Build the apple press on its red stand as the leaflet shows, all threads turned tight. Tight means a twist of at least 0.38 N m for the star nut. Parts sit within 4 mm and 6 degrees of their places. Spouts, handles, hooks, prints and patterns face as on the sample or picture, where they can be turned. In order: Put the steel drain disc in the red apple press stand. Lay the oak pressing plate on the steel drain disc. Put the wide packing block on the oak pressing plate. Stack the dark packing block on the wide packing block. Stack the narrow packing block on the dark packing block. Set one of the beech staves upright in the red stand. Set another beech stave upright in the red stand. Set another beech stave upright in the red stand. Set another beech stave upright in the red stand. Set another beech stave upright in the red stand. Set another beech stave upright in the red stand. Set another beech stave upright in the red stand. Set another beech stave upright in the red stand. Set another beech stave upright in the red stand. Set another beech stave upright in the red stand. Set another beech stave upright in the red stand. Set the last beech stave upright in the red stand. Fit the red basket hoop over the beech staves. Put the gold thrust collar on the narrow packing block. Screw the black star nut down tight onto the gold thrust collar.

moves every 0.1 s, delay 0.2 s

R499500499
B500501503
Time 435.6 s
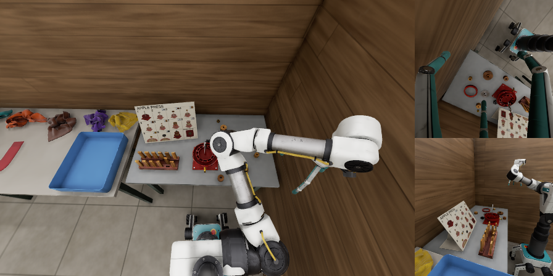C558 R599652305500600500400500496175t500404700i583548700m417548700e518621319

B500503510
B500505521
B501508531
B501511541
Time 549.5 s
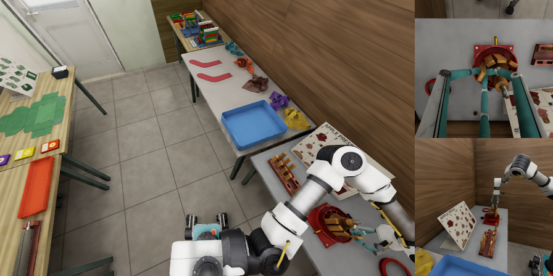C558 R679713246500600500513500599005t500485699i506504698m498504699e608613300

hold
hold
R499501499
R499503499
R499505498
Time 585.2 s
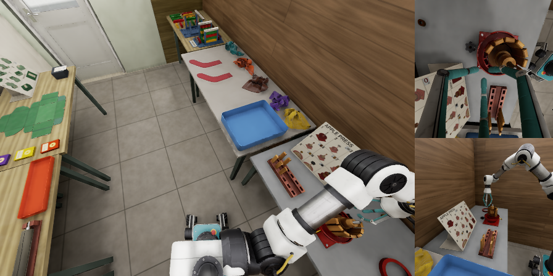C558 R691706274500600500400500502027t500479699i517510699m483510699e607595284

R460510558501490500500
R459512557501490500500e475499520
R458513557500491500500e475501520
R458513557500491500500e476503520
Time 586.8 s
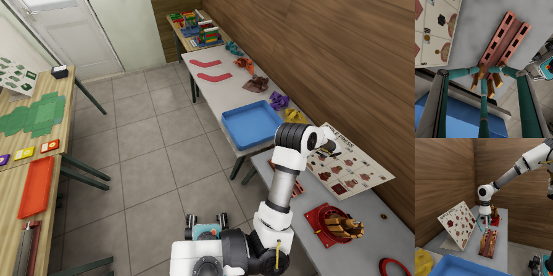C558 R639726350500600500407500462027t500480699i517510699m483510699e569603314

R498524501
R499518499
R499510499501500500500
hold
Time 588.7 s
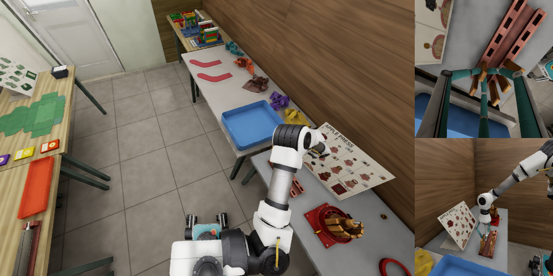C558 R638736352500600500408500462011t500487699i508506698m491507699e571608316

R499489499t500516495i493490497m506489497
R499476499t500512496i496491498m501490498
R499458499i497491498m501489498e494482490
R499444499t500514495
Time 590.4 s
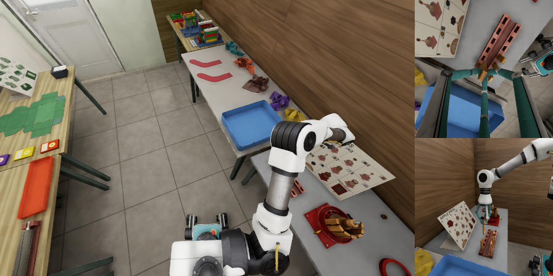C558 R639704350500600500408500462006t500486699i506505698m495505697e564594309

R535501444e534489481
R537501441
R537501440
R537502440
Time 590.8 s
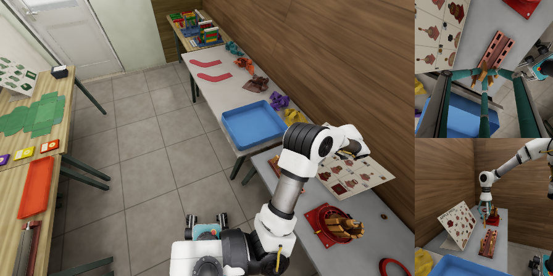C558 R651705333500600500408500462006t500486699i506505698m495505697e574590302

R536502440
R537501440
R536502439
R537502439
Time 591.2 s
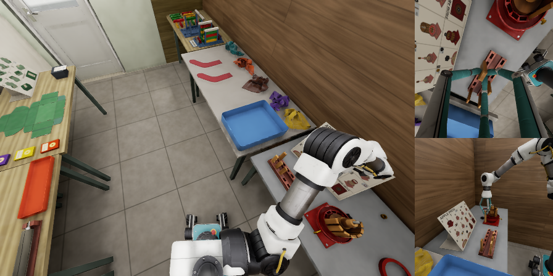C558 R664705313500600501408500462006t500486699i506505698m495505697e584587295

R537503440
R537503440
R537503440
R536504440e540510470
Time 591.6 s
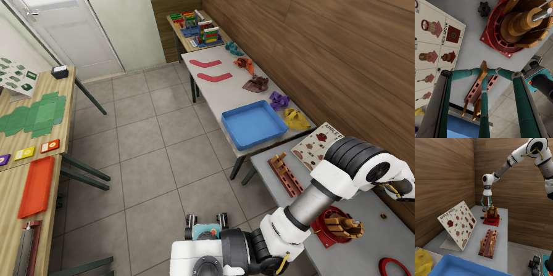C558 R677706294500600501408500462006t500486699i506505698m495505697e596587286

R535506440e539514472
R532510443t500515495i500490498m499490499e536520482
R525513452e531522490
R517516465
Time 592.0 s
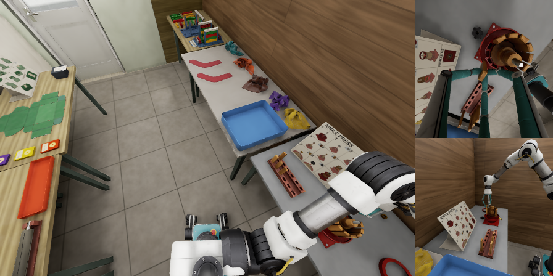C558 R688707276500600501408500462006t500486699i506505697m495505697e605589279

R509515479
R503512489
R500508496
hold
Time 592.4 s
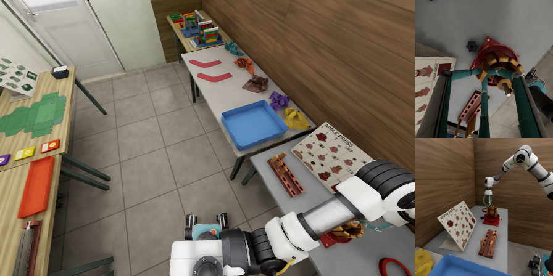C558 R694713265500600500407500462007t500486699i506505698m495505698e613594275

hold
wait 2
R499501500
R500502500
R500504499
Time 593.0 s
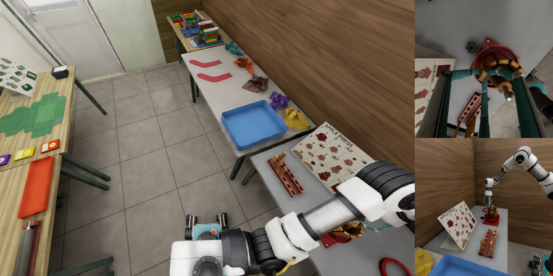C558 R694714265500600500408500462007t500486699i506505698m495505698e613594275

R500506499
R499507499
R499507499
R498507499
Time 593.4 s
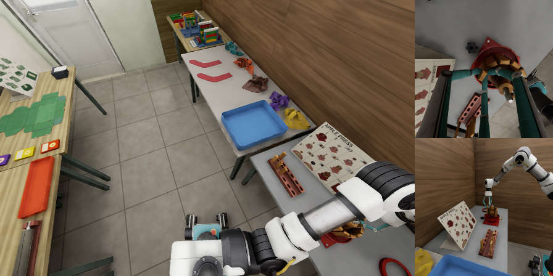C558 R694715265500600500408500462007t500486699i506505698m495505698e614595275

R497509498t500516494i499490498m500489498
R499501499t500517493i497488497m502487497
R500500499t500519493i496487496m503485496
hold
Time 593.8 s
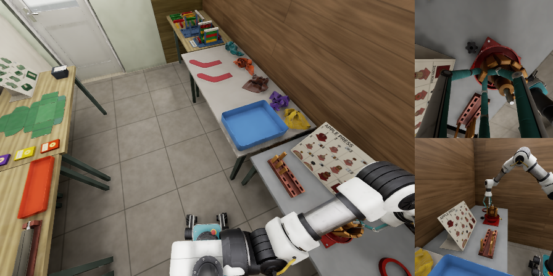C558 R694716265501600500408501462006t500487699i506505697m495505698e615596275

Ri496487496
hold
hold
Rt500518493i497487497m502486497
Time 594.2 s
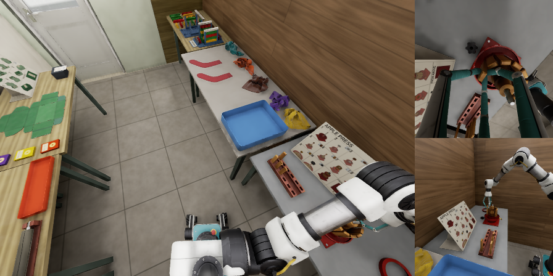C558 R694716265500600500408500462006t500486699i506505697m495505698e615596275

R499498499t500515495i500491499m500490498
R499496499500499500500
R499494499
R498493499
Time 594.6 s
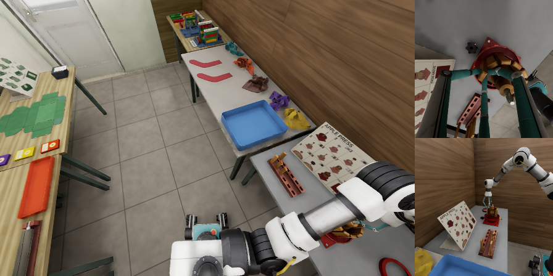C558 R694716265500600500408500462007t500486699i506505698m495505698e614595275

R498493499500500501500
R499496500
R499500501
R499504501500500500500
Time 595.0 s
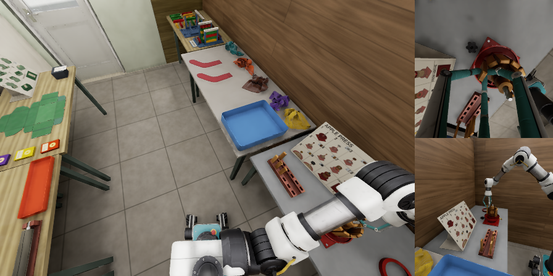C558 R694714265500600500408500461007t500486699i506505698m494505698e614595275

R498506500
R498507499
R498507499
R498507499
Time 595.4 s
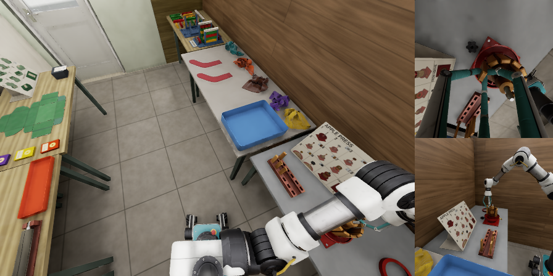C558 R694715266499600500408499461007t500486699i506505698m494505698e614596276

R497507498
R497507498
R496509498t500517494i498489497m501488497
R500500499t500519493i495487496m504486496
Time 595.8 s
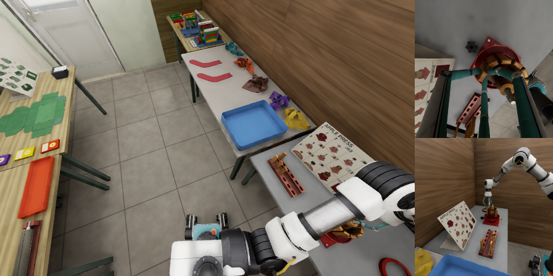C558 R694716266500600500408500461007t500486699i506505698m494505698e615596276

hold
Ri496487496
Rm503486496
hold
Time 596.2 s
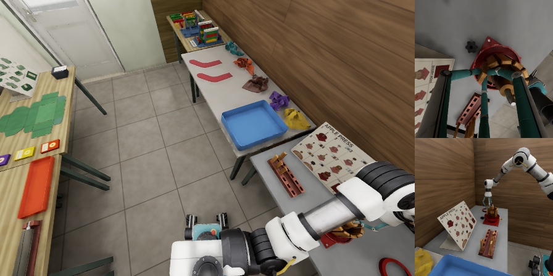C558 R694717266499600500408499461006t500486699i506505697m494505698e615596276

hold
Rt500515495i500491498m500490498
R499497499
R499495499
R499493499
R498493499500500499500
